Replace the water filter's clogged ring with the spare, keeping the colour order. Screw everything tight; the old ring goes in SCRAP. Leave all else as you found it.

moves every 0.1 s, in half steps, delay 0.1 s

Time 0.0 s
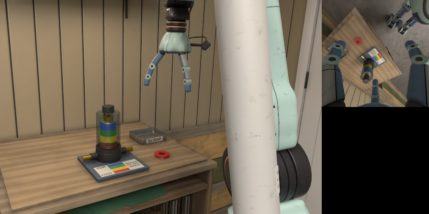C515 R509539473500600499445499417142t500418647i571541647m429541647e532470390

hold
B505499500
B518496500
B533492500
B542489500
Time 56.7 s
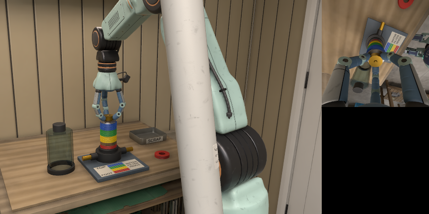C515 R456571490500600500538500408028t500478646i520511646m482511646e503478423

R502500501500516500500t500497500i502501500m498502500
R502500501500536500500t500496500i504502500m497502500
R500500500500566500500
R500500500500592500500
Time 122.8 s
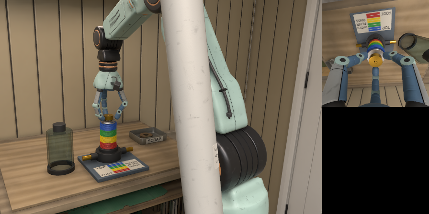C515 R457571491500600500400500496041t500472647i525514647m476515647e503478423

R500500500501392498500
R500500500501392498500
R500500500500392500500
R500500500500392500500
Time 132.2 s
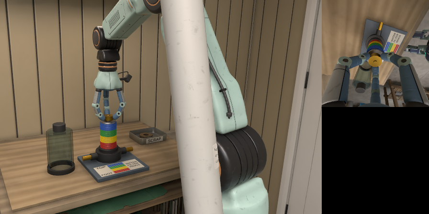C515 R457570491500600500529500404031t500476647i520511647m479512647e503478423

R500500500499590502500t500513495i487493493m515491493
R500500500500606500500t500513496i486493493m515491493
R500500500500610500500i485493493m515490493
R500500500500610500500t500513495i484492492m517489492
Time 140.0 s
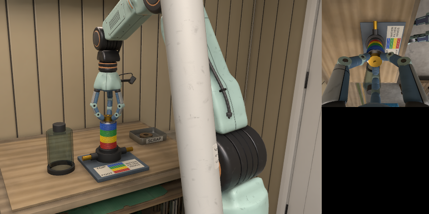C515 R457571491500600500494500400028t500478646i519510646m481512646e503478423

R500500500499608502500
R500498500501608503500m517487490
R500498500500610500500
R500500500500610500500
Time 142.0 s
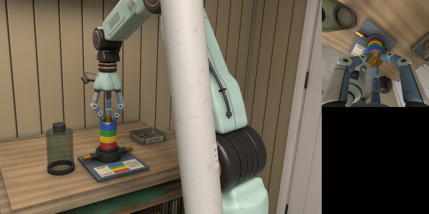C515 R457571491500600500585500552027t500478646i518511646m481511646e503479423

R503498499502608501500
R501500498500610500500
R501500498500610500500
R501498498500602500500
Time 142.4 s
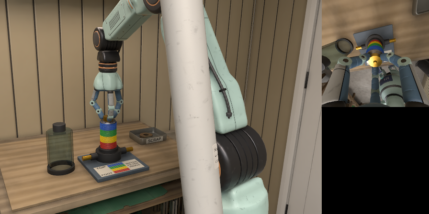C515 R457571491500600500596500473027t500478646i518511646m481511646e503478423

R501500498500564500500
hold
hold
R500498500500500500500
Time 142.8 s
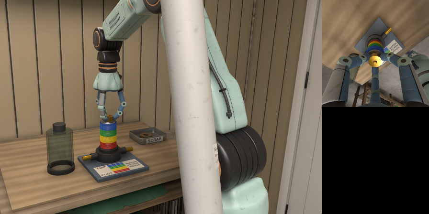C515 R457571491500600500572500430027t500478646i518511646m481511646e503478423

Rt500511495i486494493m513490493
Rt500504498i495498498m505496498
R501500498500496500500t500499500i501500500m499500500
R500500500500482500500t500497500i503501500m497501500
R500500500500464500500t500496500i504502500m496502500
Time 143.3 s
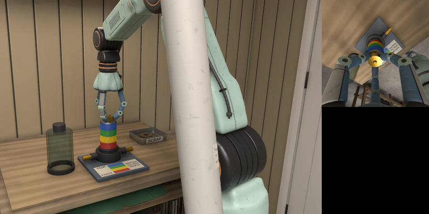C515 R457571491500600500574500432030t500476646i519511646m479511646e503478423

R500500500500434500500i503502500
R500500500500408500500i503502500
R500500500501396498500t500498500m499502500
R500500500501392498500i502501500
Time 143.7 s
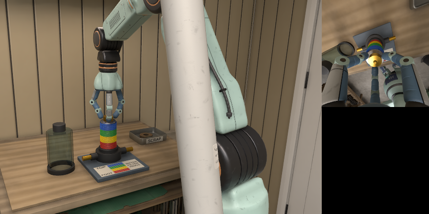C515 R457571491500600500598500481038t500473646i523513646m476513646e503478423

R500500500498392499500
R500500500498394499500
R500500500500392500500
R500500500500392500500
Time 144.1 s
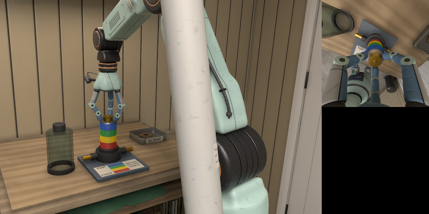C515 R457571491500600500581500558040t500472646i524514646m476514646e503479423

R500500500500392500500
R500500500501392498500
R500500500501392498500
R500500500500394500500
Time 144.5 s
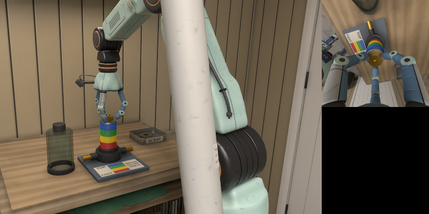C515 R457571491500600500512499599041t500472646i524514646m476514646e503478423

R500500500498394499500
R500500500499394497500
R500500500500392500500
R500500500500392500500
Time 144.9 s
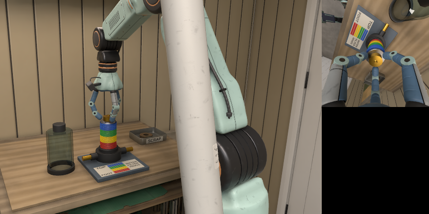C515 R457571491500600500437500578041t500472646i524514646m476514646e503478423

R500500500500392500500
R500500500501394498500
R500500500501390498500
R500500500500400500500
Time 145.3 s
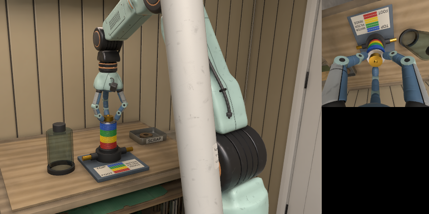C515 R457571491500600500400500507041t500472646i524514646m476514646e503478423

R500500500500438500500
R500500500500476500500
hold
hold
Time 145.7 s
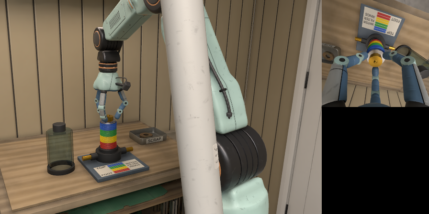C515 R457571491500600500405500469041t500472646i524514646m476514646e503478423

Rt500504500i497498500m504498500
hold
Rt500504500i497498500m504498500
Rt500504500i497498500m504498500
Rt500504500i497498500m504498500
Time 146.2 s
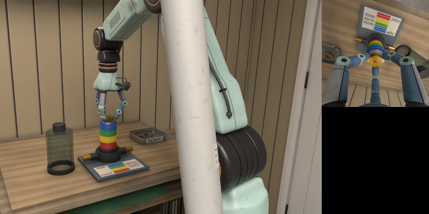C515 R457571491500600500405500469034t500475646i522512646m479512646e503478423

Rt500504500i497498500m499500500
Rt500501500i499500500m502499499
Rt500513494i484491492m517490491
Rt500522488i473485483m529483482
Rt500523487i472484481m529483480
R500498500500508500500t500522488i473484482m528483481
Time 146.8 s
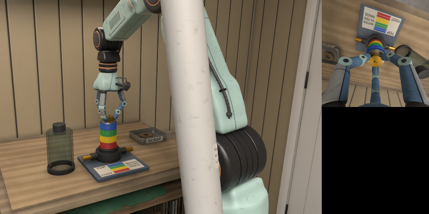C515 R457571491500600500405500469027t500479646i519511646m481511646e503478423

R500498500500546500500
R500498500500586500500
R500498500500604500500
R500498500500610500500t500523488i471484481m529482480
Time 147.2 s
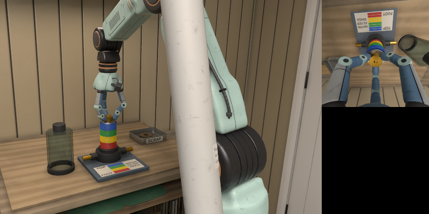C515 R457571491500600500401500512026t500480646i519510646m482511646e503478423

R500498500500612500500t500526485i468483477m532480476
R500498500499612502500t500529482i465481473m535478472
R500498500501608503500t500530481i463480471m536477470
R500498500502612501500
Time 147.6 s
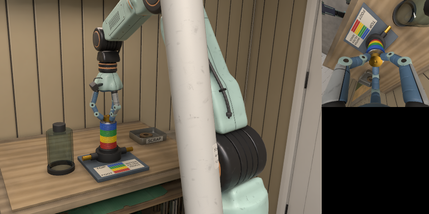C515 R457571491500600500442500581026t500480646i519510645m482511646e503479423

R500498500500610500500
R499498502499610502500
R499498502499610502500
R500498500500606500500t500527484i466482475m533479475
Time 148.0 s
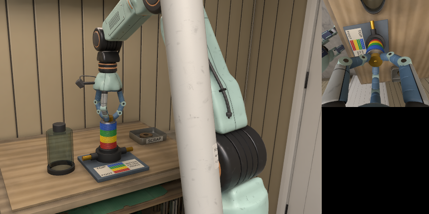C515 R457572490500600500521500598026t500480645i519510645m482511646e503479423

R500498500500580500500t500530481i463481470m536477470
R500498500502558501500t500525485i468484477m530480477
R502498501502546501500t500523488i470486481m528481481
R501498503500542500500t500526485i467484476m531479476
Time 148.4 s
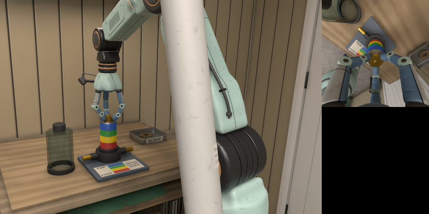C515 R457572490500600500570500572026t500480645i519510645m483512646e503479423

R501498503500540500500t500529482i464482472m534477472
R502498501500542500500t500530481i462482470m535476470
R502498501500542500500
R501498503500540500500
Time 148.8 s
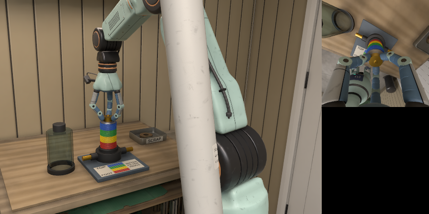C515 R457572490500600500588500547026t500480645i520509645m483512646e503479423

R501498503502530501500m534476471
R502498501502522501500
R502498501500516500500
R501498503500514500500
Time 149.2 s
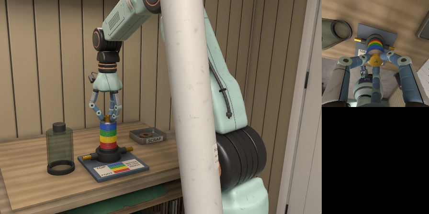C515 R457572490500600500596500529026t500480645i520509645m484512645e503478423

R501498503500514500500i460484470m532474471
R501498503500514500500
R501498503500514500500
R501498503500516500500
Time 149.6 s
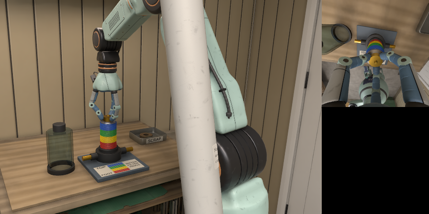C515 R457572490500600500598500519026t500480645i520509645m484512645e503479424

R501498503500516500500i460485470m532473471
R501498503502514501500
R500500500500498500500
hold
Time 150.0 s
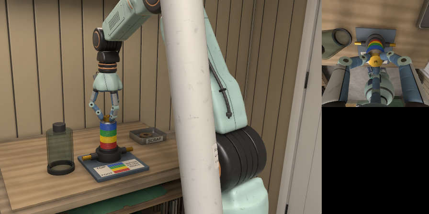C515 R457572490500600500599500510026t500480645i520509645m484512645e503479423

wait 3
R500498500t500525486i466485477m529478478
Rt500510496i485495494m511490494
R500496500t500499500i501500500m499500500
R500492500502498501500t500497500i502501500m498501500
R500482500502484501500t500496500i503502500m496502500
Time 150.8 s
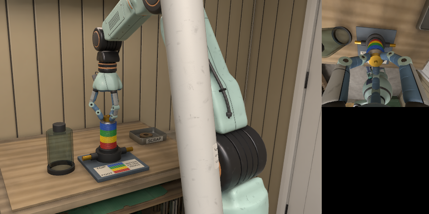C515 R457571490500600499599500513028t500478646i521510646m482513646e503479424

R500466500500466500500t500489500i509507500m489505500
R495446496498444499500i508507500
R482434491500424500500m492503500
R455448478500410500500i502502500
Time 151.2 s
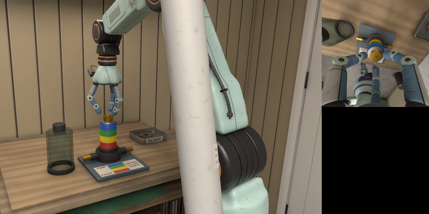C515 R456564490500600500593500537047t500469646i528515646m474517646e504477422

R430474465501402498500
R415492457499398497500m500499500
R415498457498400499500
R413502457497398501500
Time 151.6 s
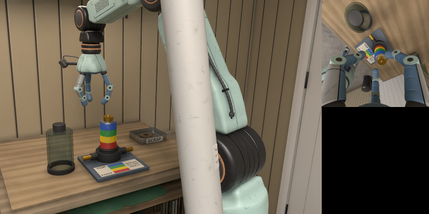C515 R443557484501600500545499589053t500466646i530517646m470518646e500478420

R415504459499398502500
R430522465500402500500
R446540473500412500500
R471542486499442502500
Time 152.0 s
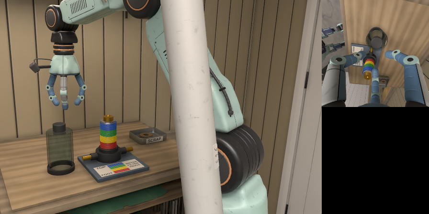C515 R425559475501600500471500596052t500466646i530517646m471517646e492482421

R489532496499474502500
R498520499
R500508500500498500500
R500502500500500500500
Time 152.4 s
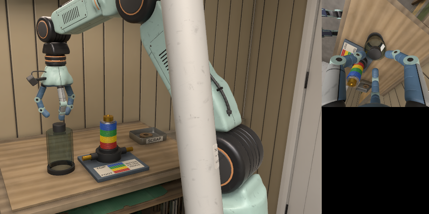C515 R421566473500600500446500584052t500466646i530517646m471517646e489484422

hold
hold
R503514499
R503528497
R501532498
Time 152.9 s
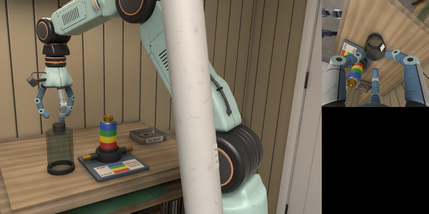C515 R422567473500600500446500584052t500466646i530517646m471517646e489484422

R498526499
R500522500
R501518498
R500510500
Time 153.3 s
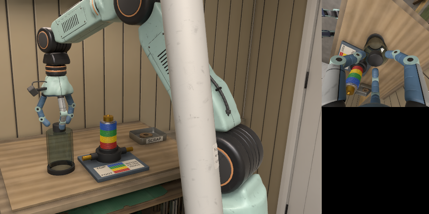C515 R422573472500600500446500584052t500466646i530517646m471517646e488485423

hold
hold
hold
Rt500504500i496498500m504498500
hold
